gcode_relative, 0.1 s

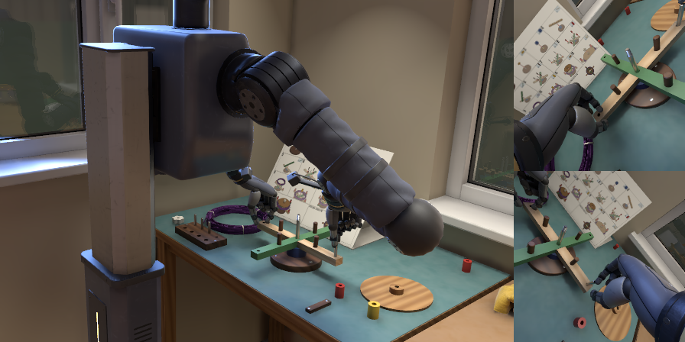R 395 -117 119, 4 2 -100, 91 41 5, 5, tips 15 31 124, 16 58 124, 6 43 74, -10 40 66, -21 40 59. L 395 157 81, 2 0 -100, -95 30 -2, 8, tips 15 -30 124, 15 -62 125, 7 -44 74, -10 -40 66, -22 -39 60. Base. Camera -588 -953 658, 63 73 -28, 77 -64 4

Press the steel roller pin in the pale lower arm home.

T1 G91 G1 X-0.4 Y-0.7 Z-1.3 A0.0 B0.0 C0.0 S7.5
T1 M100 (index) 0.2 1.2 1.0
T2 G91 G1 X-0.4 Y0.7 Z-0.3 A0.0 B0.0 C0.0 S10.1
T2 M100 (index) -0.8 -1.1 0.2
